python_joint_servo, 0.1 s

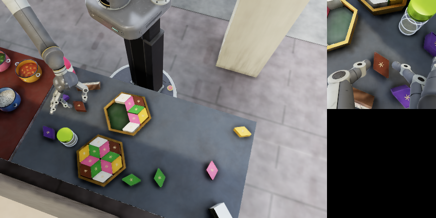R joints 53 71 29 125 -23 -8 14, 451 6 864, 24 45 -86, 88 -47 0, 55, tips 0 -40 176, 30 125 157, 0 39 178, -30 124 157. Torso joints 970. Camera 628 681 2034, -33 -23 -92, -60 80 2
arm.servo_j([0.919, 1.237, 0.504, 2.185, -0.408, -0.140, 0.248])
arm.gripper.move(0.055)
arm.move_thumb(0.000, -0.040, 0.176)
arm.move_index(0.030, 0.125, 0.157)
arm.move_middle(0.000, 0.039, 0.178)
arm.move_ring(-0.030, 0.124, 0.157)
torso.move(0.970)

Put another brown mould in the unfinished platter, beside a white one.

arm.servo_j([0.909, 1.283, 0.487, 2.151, -0.412, -0.154, 0.241])
arm.gripper.move(0.056)
arm.move_thumb(0.000, -0.041, 0.176)
arm.move_ring(-0.030, 0.125, 0.157)
